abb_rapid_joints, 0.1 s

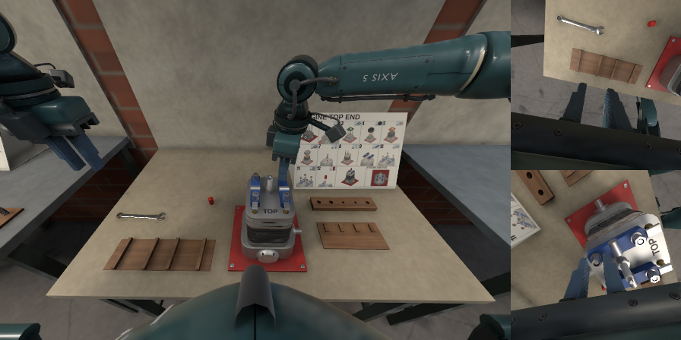R joints 117 26 -106 102 -68 81 -2, 425 -70 247, 1 1 -100, -96 29 0, 21. L joints 107 70 -80 111 107 -112 -135, 375 332 316, -1 0 -100, 0 -100 0, 29. Torso joints 351. Base. Head 0 41. Camera 114 0 527, 75 0 -66, 0 -100 0
T_ROB_R: MoveAbsJ [116.6,26.0,-106.1,102.0,-67.5,81.2,-2.3], vmax, fine, tool0;
T_ROB_R: g_MoveTo 21.2;
T_ROB_L: MoveAbsJ [107.1,70.1,-79.6,111.3,106.6,-112.4,-134.6], vmax, fine, tool0;
T_ROB_L: g_MoveTo 28.7;
Set_torso [351.0];
Set_base [0.0,0.0,0.0];
Set_head [-0.1,41.2];

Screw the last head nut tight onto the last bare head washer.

T_ROB_R: MoveAbsJ [114.3,26.3,-103.4,102.0,-69.7,83.4,-30.9], vmax, fine, tool0;
T_ROB_L: MoveAbsJ [107.0,70.1,-79.6,111.3,106.5,-112.3,-134.6], vmax, fine, tool0;
